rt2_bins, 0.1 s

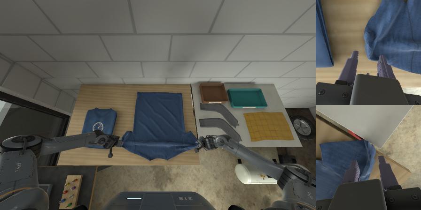R 242 -341 75, 0 -1 -100, -73 -68 0, 40. L 251 316 74, 1 0 -100, -25 -97 0, 40. Base. Head 0 69. Camera 216 0 1013, 36 0 -93, 0 -100 0

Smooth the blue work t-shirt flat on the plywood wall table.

0 125 134 133 129 128 141 145 126 123 133 127 129 133 145 128 128 128 128 128
